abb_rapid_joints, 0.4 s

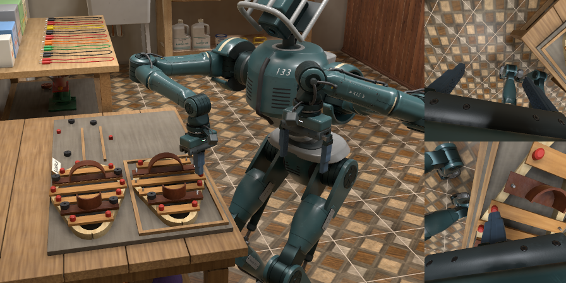R joints 93 26 -99 115 -90 81 -2, 363 -50 94, 0 1 -100, 100 0 0, 0. L joints 117 71 -93 110 107 -108 42, 380 342 274, 0 0 -100, 0 -100 0, 110. Torso joints 254. Base. Camera 1371 1055 855, -63 -66 -41, -72 69 0
T_ROB_R: MoveAbsJ [93.3,26.4,-98.8,115.1,-90.1,81.3,-1.5], vmax, fine, tool0;
T_ROB_R: g_MoveTo 0.0;
T_ROB_L: MoveAbsJ [117.5,71.4,-93.0,110.5,106.8,-108.0,41.6], vmax, fine, tool0;
T_ROB_L: g_MoveTo 110.0;
Set_torso [254.4];
Set_base [0.0,0.0,0.0];

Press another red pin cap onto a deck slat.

T_ROB_R: MoveAbsJ [95.4,26.7,-96.6,115.4,-87.1,83.3,-1.8], vmax, fine, tool0;
T_ROB_L: MoveAbsJ [117.4,71.5,-93.1,110.6,106.7,-107.9,41.6], vmax, fine, tool0;
Set_base [-0.1,-0.2,0.0];
